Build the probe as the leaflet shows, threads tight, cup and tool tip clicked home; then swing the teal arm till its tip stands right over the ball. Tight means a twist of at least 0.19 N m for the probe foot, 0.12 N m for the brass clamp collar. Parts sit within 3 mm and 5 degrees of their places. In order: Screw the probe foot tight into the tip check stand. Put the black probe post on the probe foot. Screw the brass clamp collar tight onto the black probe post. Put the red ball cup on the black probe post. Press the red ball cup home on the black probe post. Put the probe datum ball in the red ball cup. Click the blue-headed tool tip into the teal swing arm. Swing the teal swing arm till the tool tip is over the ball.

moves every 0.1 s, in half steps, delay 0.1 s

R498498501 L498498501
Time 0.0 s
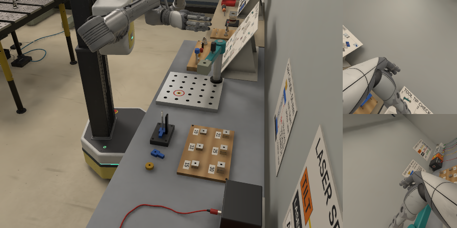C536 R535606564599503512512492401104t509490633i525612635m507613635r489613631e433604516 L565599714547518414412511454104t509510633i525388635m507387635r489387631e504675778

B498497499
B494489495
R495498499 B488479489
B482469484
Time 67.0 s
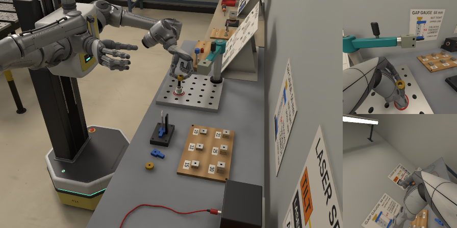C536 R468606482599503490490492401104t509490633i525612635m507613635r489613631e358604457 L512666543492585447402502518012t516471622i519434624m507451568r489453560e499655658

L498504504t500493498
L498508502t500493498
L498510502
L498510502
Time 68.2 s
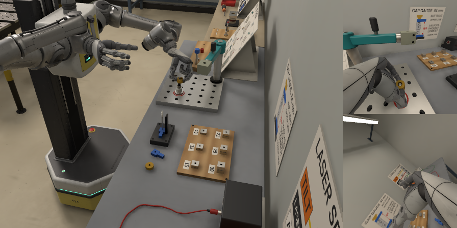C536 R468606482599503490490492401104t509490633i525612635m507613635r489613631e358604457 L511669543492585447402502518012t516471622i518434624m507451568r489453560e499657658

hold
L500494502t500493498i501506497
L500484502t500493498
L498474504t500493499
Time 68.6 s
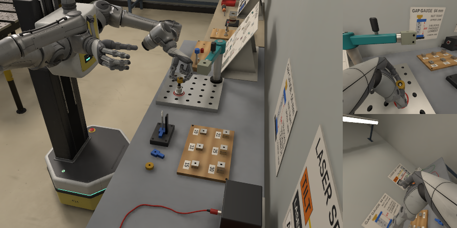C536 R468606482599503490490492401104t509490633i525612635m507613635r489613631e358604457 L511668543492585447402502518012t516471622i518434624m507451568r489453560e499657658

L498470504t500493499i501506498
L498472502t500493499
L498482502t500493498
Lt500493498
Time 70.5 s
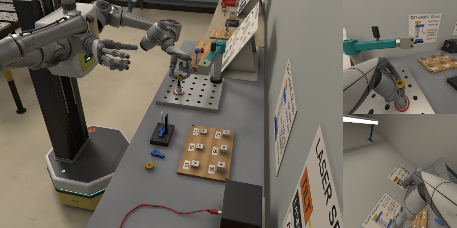C536 R468606482599503490490492401104t509490633i525612635m507613635r489613631e358604457 L511666543499585447402510518012t516471622i518433624m507451568r489453560e499656658

Lt500491498
Lt500491498
hold
hold
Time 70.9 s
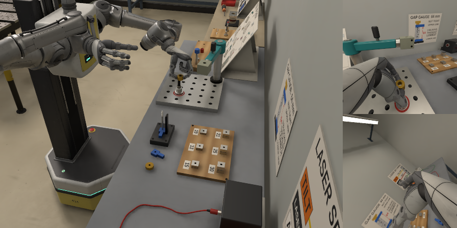C536 R468606482599503490490492401104t509490633i525612635m507613635r489613631e358604457 L511665543499585447402510518012t516471622i518434624m507451568r489453560e499656658

Lt500493498i501506498
L498502504t500493498
L498506504t500493498
L498508504t500493499
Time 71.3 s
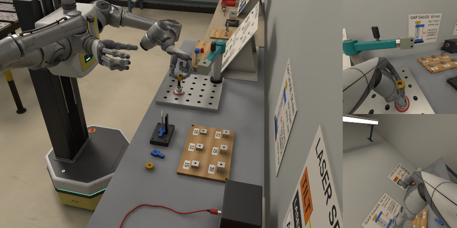C536 R468606482599503490490492401104t509490633i525612635m507613635r489613631e358604457 L511666543499585447402510518012t516471622i518434624m507451568r489453560e499656658

L500512502t500492498i501508497
L500498502t501491498i502510496
Lt500492498i501508497
Lt500492498
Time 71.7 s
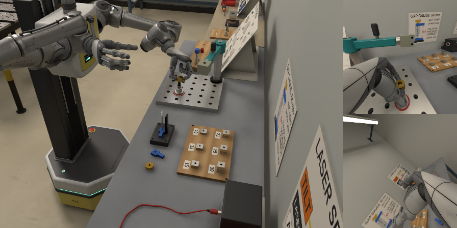C536 R468606482599503490490492401104t509490633i525612635m507613635r489613631e358604457 L512667543499585448402510518012t516471622i518434624m507451568r489453560e499657658

Lt500492498
Lt500492498
hold
Lt500492498i501507497
L498494502t500493498
L498486502t500493498
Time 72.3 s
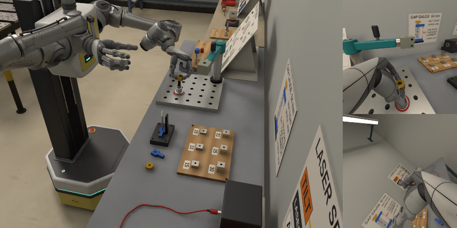C536 R468606482599503490490492401104t509490633i525612635m507613635r489613631e358604457 L512666543499585447402510518012t516471622i518434624m507451568r489453560e499657658

L498480502t500493498
L498480502t500493498i501506498
L498484502
hold
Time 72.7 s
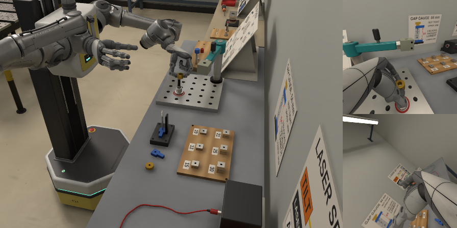C536 R468606482599503490490492401104t509490633i525612635m507613635r489613631e358604457 L511664543499585448402510518012t516471622i518434624m507451568r489453560e499655657

hold
hold
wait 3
L498498504500500498500
L496502504496500494500
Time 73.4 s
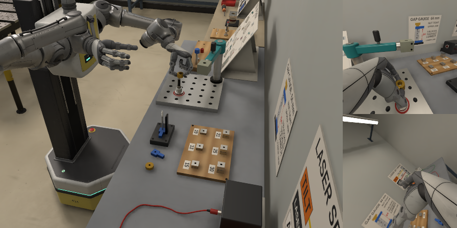C536 R468606482599503490490492401104t509490633i525612635m507613635r489613631e358604457 L511662543499585447402510518012t516471622i518433624m507451568r489453560e499655657

L494504506493500490500
L496506504492500494500
L498508504
L498510502
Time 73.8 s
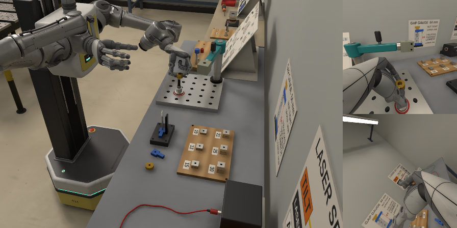C536 R468606482599503490490492401104t509490633i525612635m507613635r489613631e358604457 L511664544503583444403516518013t516471622i518433624m507451568r489453560e499658659

L498494502
hold
hold
hold
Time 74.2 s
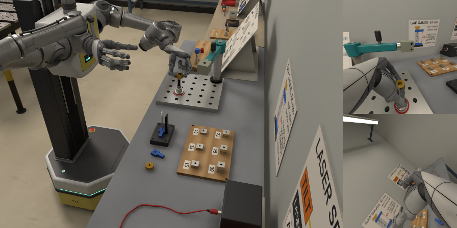C536 R468606482599503490490492401104t509490633i525612635m507613635r489613631e358604457 L511663544503583444403515518013t516471622i518433624m507451568r489453560e499658659

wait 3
L498500502
L498504502
L498508502
L498510502
L498510502
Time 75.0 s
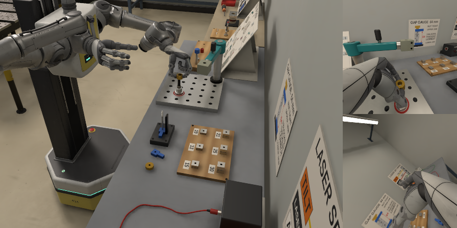C536 R468606482599503490490492401104t509490633i525612635m507613635r489613631e358604457 L511665543503583444403516518013t516471622i518433624m507451568r489453560e498659659

L498508502
L500508504
L500510504
L498510502
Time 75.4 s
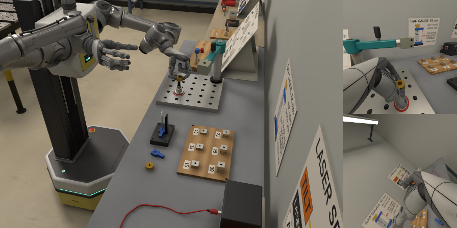C536 R468606482599503490490492401104t509490633i525612635m507613635r489613631e358604457 L511667543503583444403516518013t516471622i518433624m507451568r489453560e498661659

L498508502
L498508502
L498510502
L498510502
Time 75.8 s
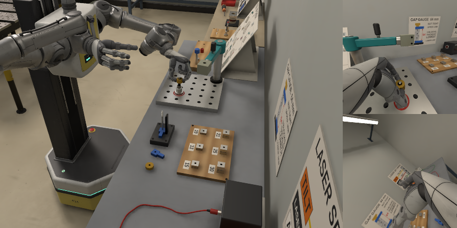C536 R468606482599503490490492401104t509490633i525612635m507613635r489613631e358604457 L511670544503583444403516518013t516471622i518433624m507451568r489453560e497662659

L498510504
L498510504
L498510502
L498508502
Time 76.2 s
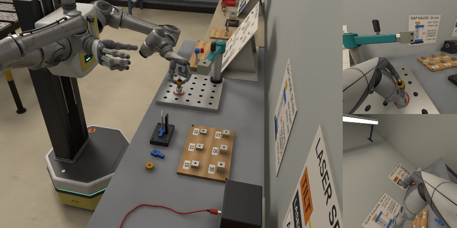C536 R468606482599503490490492401104t509490633i525612635m507613635r489613631e358604457 L511672544503583444403516518013t516471622i518433624m507451568r489453560e497664660

L498508502
L500508502
L500512502t500492498i501507497
L500512502t500491498i501508497e500502504
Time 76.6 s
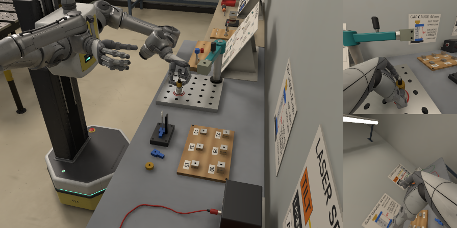C536 R468606482599503490490492401104t509490633i525612635m507613635r489613631e358604457 L511674544503583444403516518013t516471622i518433624m507451568r489453560e496666660

L500510502500504500500t500491498i501507497
L500498502500500500500t501490498i502508497
Lt501489498i502509496
Lt501489497
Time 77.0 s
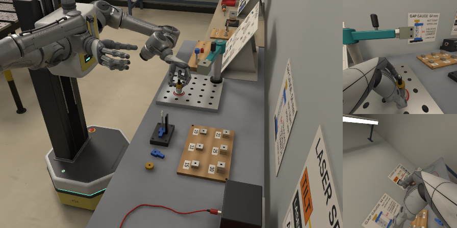C536 R468606482599503490490492401104t509490633i525612635m507613635r489613631e358604457 L511676544503583444403515518013t516472622i518434624m507451568r489453560e496666661

Lt501489497
Lt501489497
Lt501489497
L500498502500502500500t501487497i501510496
L500502502500514500500t501486497i501511495
L500504502500528500500t501485496i502513494
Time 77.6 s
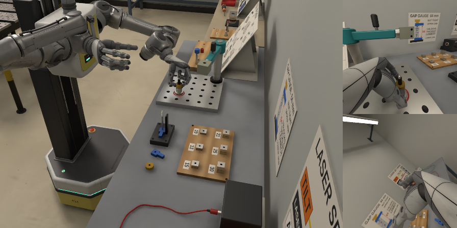C536 R468606482599503490490492401104t509490633i525612635m507613635r489613631e358604457 L510676543502583444403515520012t516472622i518434623m507451568r489453560e496666661

L502506502500538500500t501485496
L502504502498540500500t501486496
L502504502498540500500t501486497
L502504502500540498500t501486496
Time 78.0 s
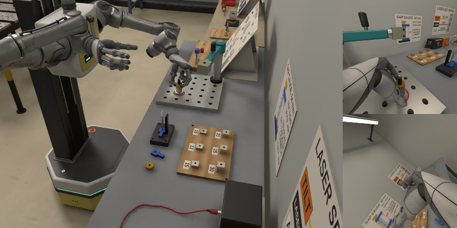C536 R468606482599503490490492401104t509490633i525612635m507613635r489613631e358604457 L510676543487583445412515545012t516471621i518434623m507451568r489453560e497663668

L502504502500540498500t501486497
L502504502500538500500t501486497
L502504502500538500500t501486497
L502504502500538500500t501486497e509446509
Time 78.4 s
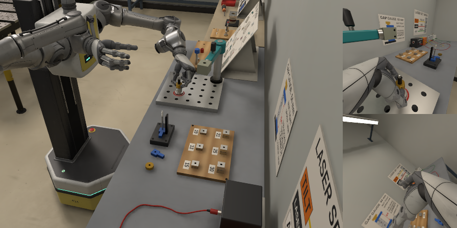C536 R468606482599503490490492401104t509490633i525612635m507613635r489613631e358604457 L510676543472583452428515568012t516471622i518434623m507451568r489453560e498656673

L502502502498524500500t501486497
Lt501487497
L500504504500502500500t501486496
Lt501486496
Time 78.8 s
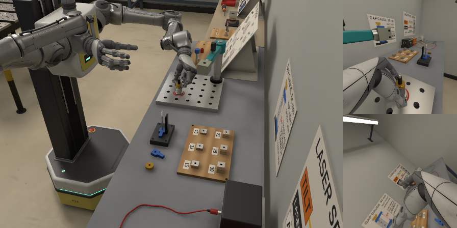C536 R468606482599503490490492401104t509490633i525612635m507613635r489613631e358604457 L510676543466583456439516577012t516471622i518434623m507451568r489453560e500649673

Lt501486496
Lt501489498i502511496
L497502510t500496499i501504498
L495500516t500501500i499500500
L489502517500494500500i500501500
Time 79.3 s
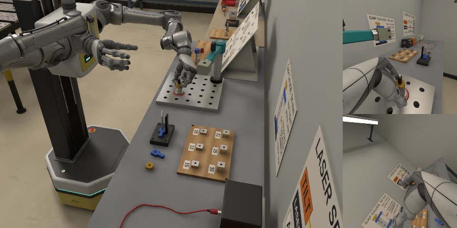C536 R468606481599503490490492401104t509490633i525612635m507613635r489613631e358604457 L510676544465583456439516578012t516470621i518431624m507451568r489453560e500648674

L481502515500490500500i500502499
L468504502500486500500t500502500i501504498
L459502483500486500500t500503500i501506497
L486496463500486500500t500502500i502510497e503516456
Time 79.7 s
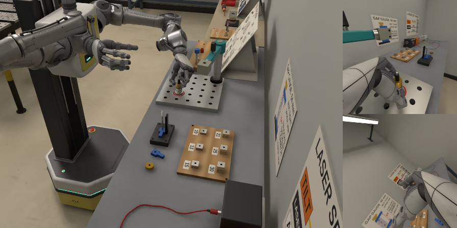C536 R468606482599503490490492401104t509490633i525612635m507613635r489613631e358604457 L507676545469583454434516573018t516472621i517423626m507451568r489453560e499652675

L525490454500486502500t500499500i501508497
L536492476500488500500
L535496518500486498500t500498500i499499500
L543498547500484498500t501494499i500498501
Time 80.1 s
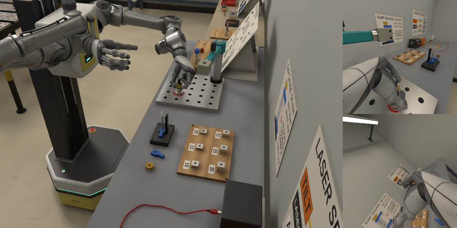C536 R468606482599503490490493401104t509490633i525612635m507613635r489613631e358604457 L509675538472583451427515567017t515476622i518433622m507451567r489453560e499654668

L550502557500484500500t502491498
L515506555500486500500t503486498i500499501
L461510546500488500500t502490498m500500501
L443502510500488498500t500499500i499496500m500501506r500502505
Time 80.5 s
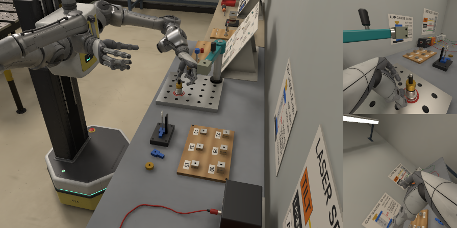C536 R469606482599503490490492401104t509490633i525612635m507613635r489613631e358604457 L515676549479583448419515557012t517469621i518431623m507451568r489453560e498656676

L454498473500486498500t499503501m500502508r500503507e500520462
L461500451500486500500m500502508r500503507
L463500446500488502500m500500505r500501505
L495496450500488500500i501508499
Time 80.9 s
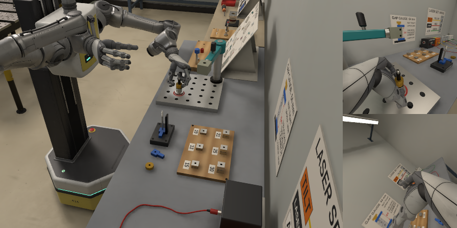C536 R469606482599503490490492401104t509490633i525612635m507613635r489613631e358604457 L506677544485583446414516548017t516471622i517421624m507454576r489457568e497662671

L537492460500488500500i501506499
L541492485500488500500i500502500m500500504
L526498524502486498500i500499500m500500504
L526500556502484498500m500500501e499496544
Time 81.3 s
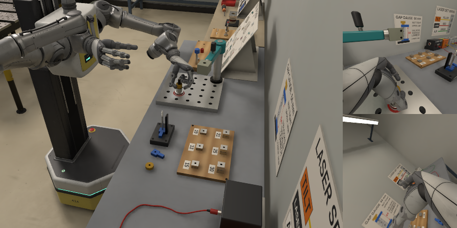C536 R468606481599503490490493401104t509490633i525612635m507613635r489613631e358604457 L511675538489582444409515539019t515477623i518428623m507454578r489457570e497663663

L532500568502486498500t501493499e499494550
L500504558500486500500t502488498e494510536
L452510535500486500500t502489498e492524507
L444506494500486500500t500498499m500499501r500500501
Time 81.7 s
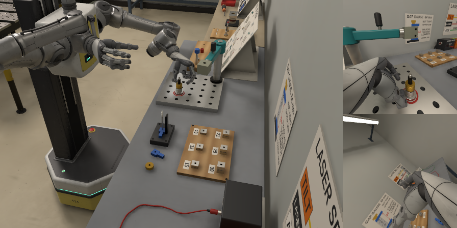C536 R469605482599503490490492401104t509490633i525612635m507613635r489613631e358604457 L514676549495583444406515530015t516472622i518427623m507454579r489457570e496664671

L465498458502488500500t500502500
L478498440502488500500r500500501
L482500441500488500500t500502501m500500501
L513494457500486500500i501507499e500492444
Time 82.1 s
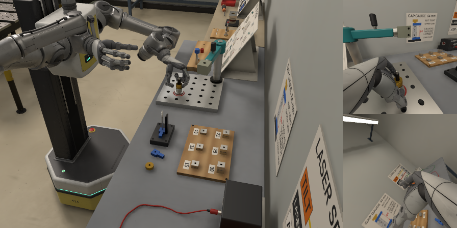C536 R469606482599503490490492401104t509490633i525612635m507613635r489613631e358604457 L507676542502583444403515519017t516471622i517422624m507453578r489457571e496667661

L546492473500488500500i501505499m499500503e504482468
L544494497502488498500i500502500m499500504
L520500529502486498500i500499500m500500504
L510500561502484498500m500500502
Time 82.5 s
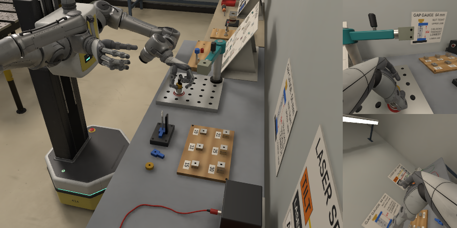C536 R468606481599503490490493401104t509490633i525612635m507613635r489613631e358604457 L513675539507583444402515510018t515476623i518428624m506454579r489457571e496665654

L509500575502486500500t501494499m500499501e499506546
L482504557500486500500t502489498m500499500e497508522
L445510519500486500500t502489498e493516478
L448506475502486500500t501498499
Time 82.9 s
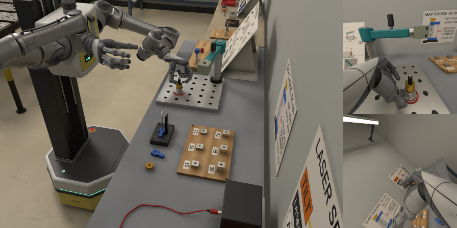C536 R469605483599503490490492401104t509490633i525612635m507613635r489613631e358603457 L511676551514582445401515498015t516471622i518427624m506453580r489457571e496668660

L479500449502486500500t500502500
L498498440500486500500
L502498440500488500500i501505499
L526494466500490500500i501508499e500482462
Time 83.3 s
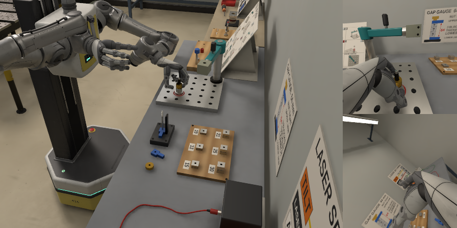C536 R468606482599503490490492401104t509490633i525612635m507613635r489613631e358604457 L508676541519583447402515488017t516471622i517422624m507453578r489457571e494669647

L553492487500496500500
L545494509502498500500m500500504
L514500533t500499500i500499500m501500506
L494500560m500500502
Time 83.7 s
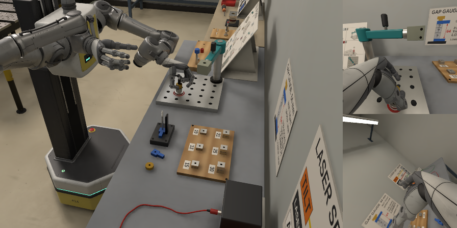C536 R468606482599503490490492401104t509490633i525612635m507613635r489613631e358604457 L514675540521582447402515484018t515475622i518428624m507453579r489457571e494667644

L493500574t501494499m500499501e504506558
L475504553t502490499e500506532
L447508511t502490499e493512486
L456508471t500498500e493508459
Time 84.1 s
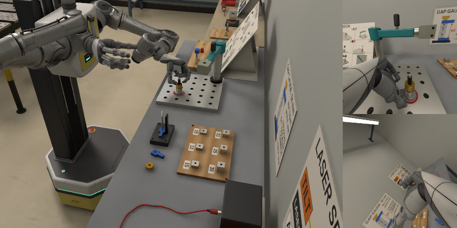C536 R469605483599503490490492401104t509490633i525612635m507613635r489613631e358603457 L510676551522582448403515483015t516471622i518427624m507453580r489457571e495669653

L487502449t500501500e495496452
L506498444t500502500e497488452
L506498442t500502500e495488452
L526494466i501507498e501486480
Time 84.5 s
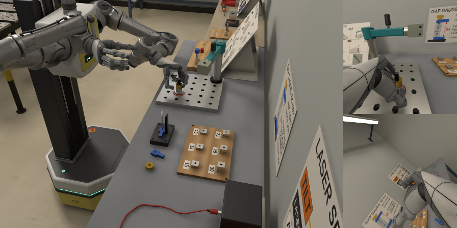C536 R468606482599503490490492401104t509490633i525612635m507613635r489613631e358604457 L508677541522583449403515483017t516471622i517423625m507453578r489457571e494669644

L553492487i501505499m499500503e507486511
L545494509i500502500m499500504e510488529
L514500533i500499500m500498506
L494500560m500499502
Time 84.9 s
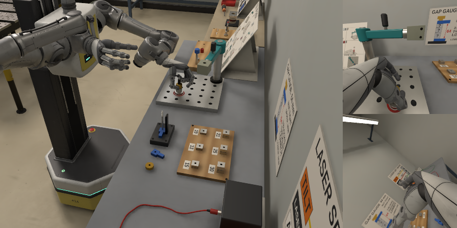C536 R468606482599503490490492401104t509490633i525612635m507613635r489613631e358604458 L514676540522582447403515483017t515475623i518428623m506454579r489457571e494667644

L493500574t501495499i500499500
L475504555t502489498e500512532
L447508513t502489498e495510490
L456508471t501498500e494502462
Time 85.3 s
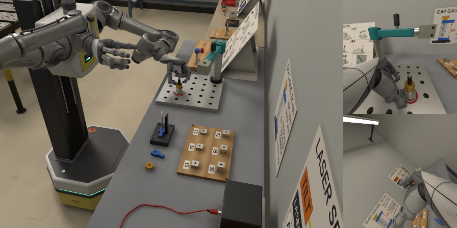C536 R468605483599503490490492401104t509490633i525612635m507613635r489613631e358604457 L510676551522582448403515483015t516471622i518427623m506453580r489457571e495669653

L487500451t500502500e497492456
L516496469e500492476
L525494492t500502500e502494500
L518496505i501506499
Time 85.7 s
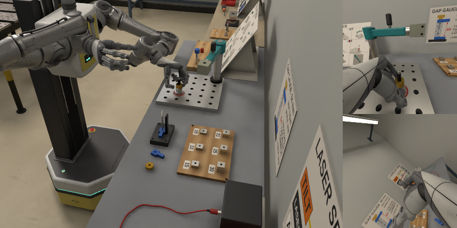C536 R468606482599503490490493401104t509490633i525612635m507613635r489613631e358604457 L509677544522583449403515483016t516471622i517425624m506453581r489457571e494669646

L506496506i500502500
hold
Li500499500
hold
Lt500499501
L500498502
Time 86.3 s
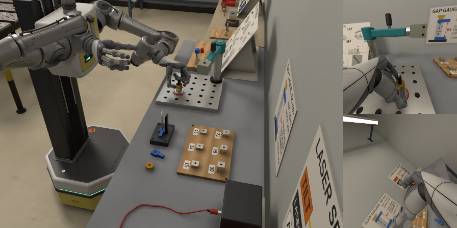C536 R468606482599503490490492401104t509490633i525612635m507613635r489613631e358604457 L510677544521583448403515484017t516472622i518427624m506453581r489457571e494668647

hold
Lt500499500
hold
L496498502
L492500501t500498499
L486500499
L482500495t500500499
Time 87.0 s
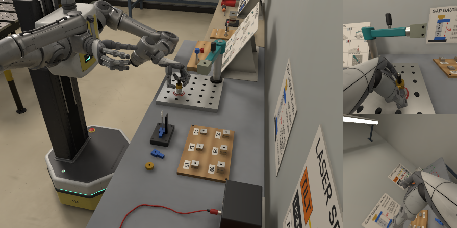C536 R468606482599503490490492401104t509490633i525612635m507613635r489613631e358604457 L510677544522583448403515483015t516471622i518426624m506453581r489457571e494669646

L483500485t500501500
L488500465i500503499
L508498462i500506499e500488472
L541496481e508482499
